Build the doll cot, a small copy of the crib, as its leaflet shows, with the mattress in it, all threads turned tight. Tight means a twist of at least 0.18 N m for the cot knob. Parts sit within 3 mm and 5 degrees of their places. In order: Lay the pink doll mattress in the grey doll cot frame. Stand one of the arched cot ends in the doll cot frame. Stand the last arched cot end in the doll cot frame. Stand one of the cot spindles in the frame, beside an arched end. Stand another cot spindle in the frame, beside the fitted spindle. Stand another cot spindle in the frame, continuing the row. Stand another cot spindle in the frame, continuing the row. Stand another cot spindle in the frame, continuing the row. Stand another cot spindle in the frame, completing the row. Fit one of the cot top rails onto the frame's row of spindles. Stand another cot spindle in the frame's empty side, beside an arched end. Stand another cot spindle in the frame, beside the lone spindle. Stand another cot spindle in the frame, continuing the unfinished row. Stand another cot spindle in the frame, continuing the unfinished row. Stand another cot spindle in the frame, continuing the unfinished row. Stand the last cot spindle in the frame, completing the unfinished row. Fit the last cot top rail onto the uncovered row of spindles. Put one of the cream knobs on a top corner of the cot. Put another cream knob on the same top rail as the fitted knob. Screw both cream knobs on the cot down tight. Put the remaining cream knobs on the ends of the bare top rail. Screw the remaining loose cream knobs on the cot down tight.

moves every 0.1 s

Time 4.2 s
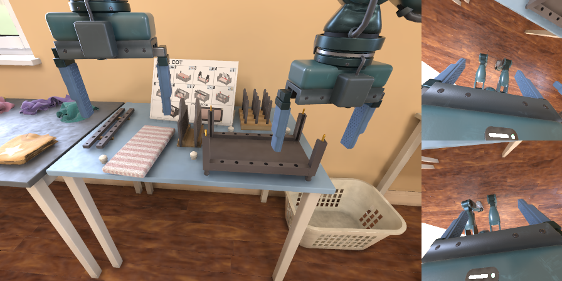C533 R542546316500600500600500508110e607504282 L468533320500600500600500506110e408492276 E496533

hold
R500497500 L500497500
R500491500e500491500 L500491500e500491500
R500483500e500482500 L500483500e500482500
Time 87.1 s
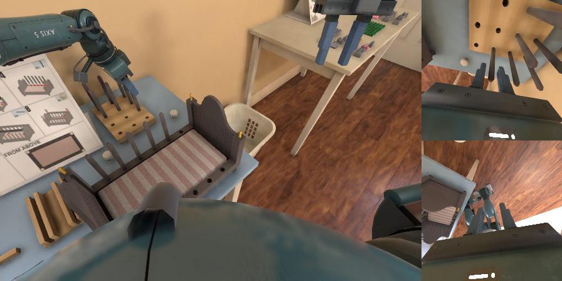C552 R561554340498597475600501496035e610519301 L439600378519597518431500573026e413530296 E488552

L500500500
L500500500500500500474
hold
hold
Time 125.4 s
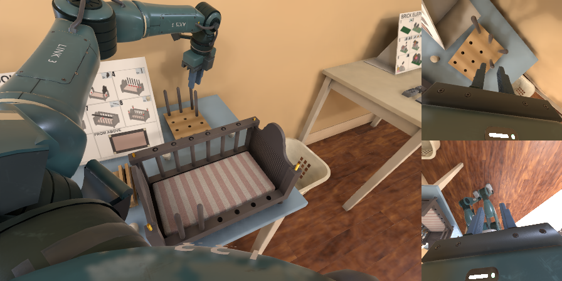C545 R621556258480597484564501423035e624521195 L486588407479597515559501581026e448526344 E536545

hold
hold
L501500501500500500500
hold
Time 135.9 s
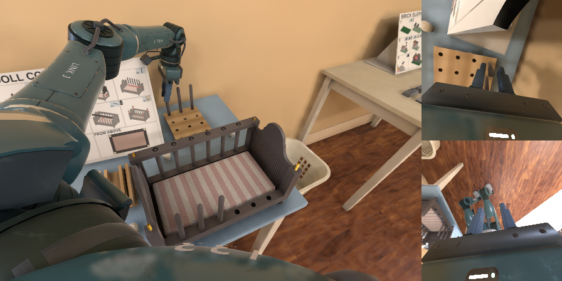C545 R621556258480597484564501423035e624521195 L458603409476596490461500592026e446535345 E536545

L500500501500500500474
hold
hold
hold
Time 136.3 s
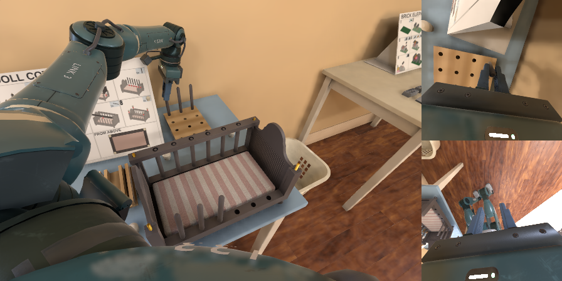C545 R621556258480597484564501423035e624521195 L458603409476596490461500592012e446536345 E536545

L500500500
hold
hold
hold
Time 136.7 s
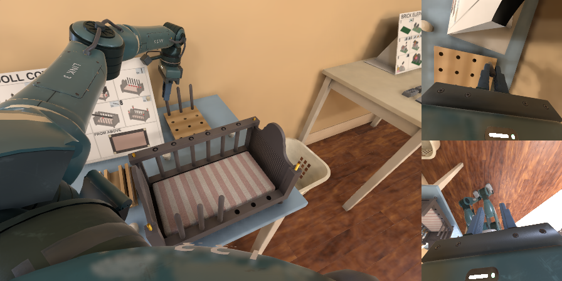C545 R621556258480597484564501423035e624521195 L458603409476596490461500592011e446536345 E536545

hold
L500485500
L501470498
L506463490
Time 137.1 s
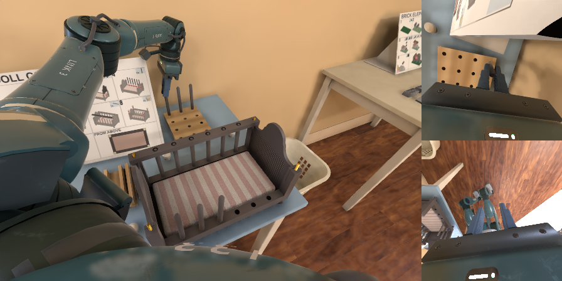C545 R621556258480597484564501423035e624521195 L458597409476596490461500592011e445533345 E536545

L512465479
L519469464
L525473452e470478488
L528474447
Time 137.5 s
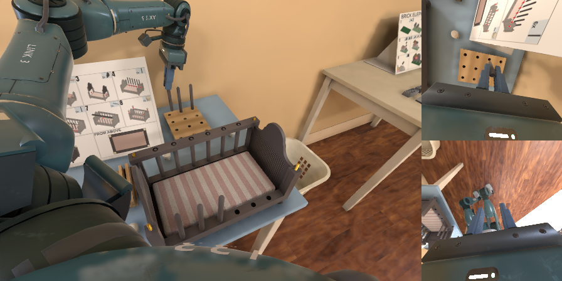C545 R621556258480597484564501423035e624521195 L464585398476597491461499592011e433523340 E536545

L529474446
L530474446
L529475447
L529474446
